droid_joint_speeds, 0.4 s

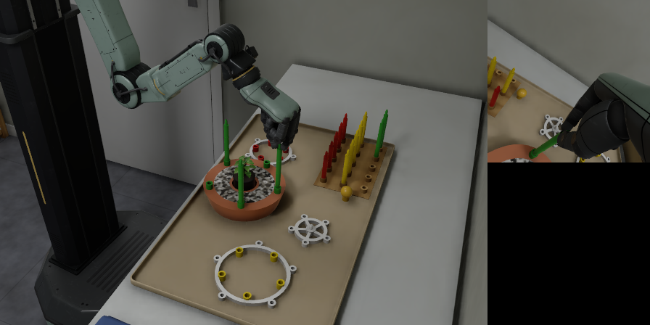R joints 3 15 115 1 -90 -2, 641 -10 205, 5 -1 -100, 100 -2 5, 0, tips 20 47 149, 22 68 151, 8 54 76, -14 52 67. Torso joints 691. Base. Camera 1055 -924 907, -39 70 -60, 87 49 0

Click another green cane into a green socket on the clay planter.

[0.00, -0.05, -0.07, 0.00, 0.12, 0.00, 1.00, 0.003, 0.018, -0.009, 0.005, -0.019, -0.007, 0.000, 0.000, 0.000, 0.000, 0.000, 0.003, 0.000, 0.000, 0.000, 0.000]
